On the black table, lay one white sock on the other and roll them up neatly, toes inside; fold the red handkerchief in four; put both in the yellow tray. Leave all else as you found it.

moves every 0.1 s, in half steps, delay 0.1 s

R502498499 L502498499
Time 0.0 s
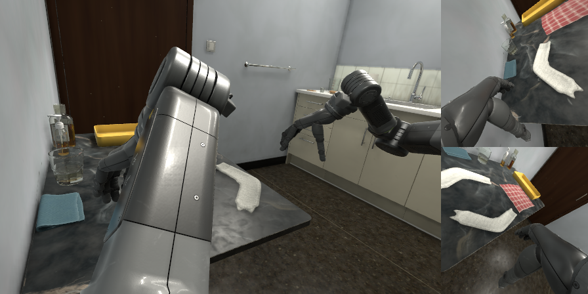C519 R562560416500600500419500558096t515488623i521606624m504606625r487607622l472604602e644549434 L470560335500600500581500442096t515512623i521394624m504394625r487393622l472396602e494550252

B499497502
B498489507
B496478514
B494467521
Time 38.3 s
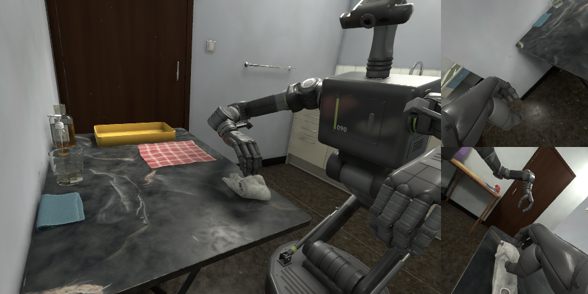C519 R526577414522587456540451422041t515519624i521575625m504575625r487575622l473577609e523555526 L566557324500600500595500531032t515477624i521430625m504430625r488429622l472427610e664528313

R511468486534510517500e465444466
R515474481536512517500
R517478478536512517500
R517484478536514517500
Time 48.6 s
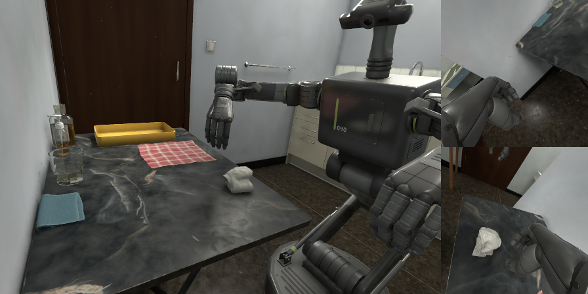C519 R503561428499600497489497401031t515524624i521570625m504570625r487571622l472573609e517530527 L566557324500600500595500531032t515477624i521430625m504430625r488429622l472427610e664528313

R489496512
hold
R502498499501500502500
hold
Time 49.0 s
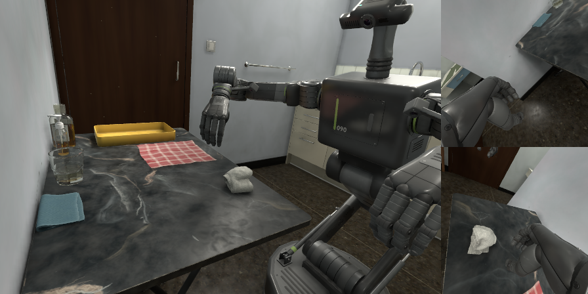C519 R500561430499600495483495402031t515523624i521570625m504570625r487571622l472573609e520530531 L566557324500600500595500531032t515477624i521430625m504430625r488429622l472427610e664528313

hold
hold
B500498500
B501492500
B502483500
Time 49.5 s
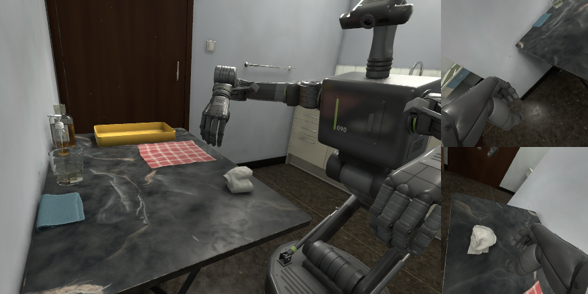C519 R501561430498600495482495402031t515523624i521570625m504570625r487571622l472573609e519530531 L566557324500600500595500531032t515477624i521430625m504430625r488429622l472427610e664528313

B503473500
B504464500
B506456500
B507449500
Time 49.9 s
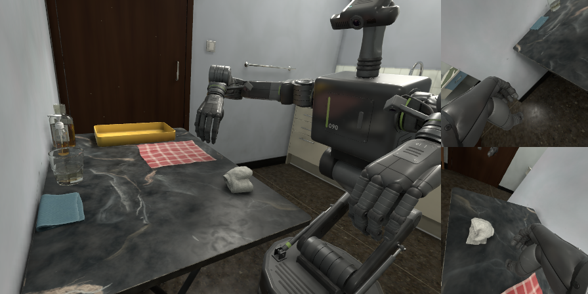C519 R495561438498600495483495402031t515523624i521570625m504570625r487571622l472573609e513530540 L560557332500600500595500531032t515477624i521430625m504430625r488429622l472427610e658528321

B507443499
R501498502 B507438499
B508435500
B509431500
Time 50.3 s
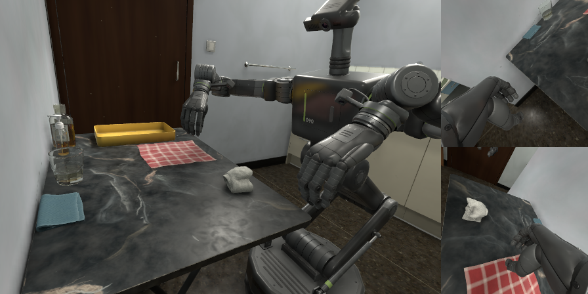C519 R480561458498600495482495402031t515523624i521570625m504570625r487571622l472573609e499530559 L546557351500600500595500531032t515477624i521430625m504430625r488429622l472427610e643528340

B509429500
B508429500
B508431500
B508432500
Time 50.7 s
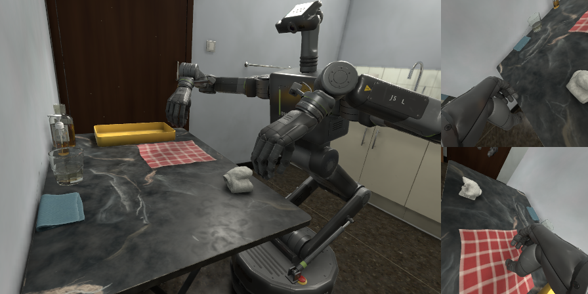C519 R462561482498600495482495402031t515523624i521570625m504570625r487571622l472573609e481530583 L528557375500600500595500531032t515477624i521430625m504430625r488429622l472427610e626528364

B508436499
B508440499
B507446500
B506453500
